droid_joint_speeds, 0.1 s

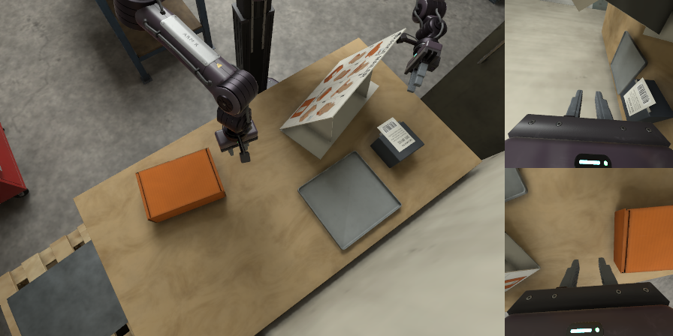R joints 106 50 -117 83 -76 12 124, 536 -338 1030, 0 0 -100, -4 -100 0, 36. L joints 88 74 -125 100 29 21 -9, 591 231 1111, 69 -72 -9, -6 6 -100, 24. Torso joints 829. Base. Camera 844 -431 1786, -29 14 -95, 40 91 1

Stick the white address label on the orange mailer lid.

[0.00, 0.00, 0.00, 0.00, 0.00, 0.00, 0.00, 0.67, -0.69, -0.45, 0.06, -0.58, 0.60, 0.05, 0.05, 0.78, 0.000, 0.000, 0.000, 0.00]
